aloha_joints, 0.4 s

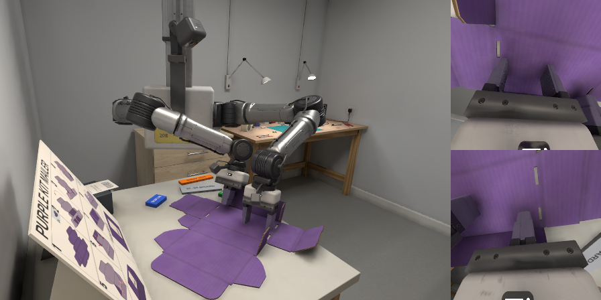R joints 101 -20 -112 78 -92 84 -48, 459 182 29, 34 -24 -91, -58 -81 0, 0. L joints 106 46 -123 99 96 -56 14, 568 263 18, 16 -12 -98, -58 -82 0, 62. Torso joints 397. Base. Camera 1232 89 437, -95 10 -29, 9 99 4
[1.857, 0.803, -2.150, 1.724, 1.672, -0.983, 0.240, 0.66, 1.770, -0.341, -1.956, 1.355, -1.609, 1.460, -0.836, 0.00, 0.397, 0.000, 0.000, 0.000]

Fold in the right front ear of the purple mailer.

[1.839, 0.803, -2.157, 1.722, 1.654, -0.960, 0.245, 0.66, 1.773, -0.069, -1.906, 1.646, -1.571, 1.379, -0.823, 0.00, 0.396, 0.000, 0.000, 0.000]
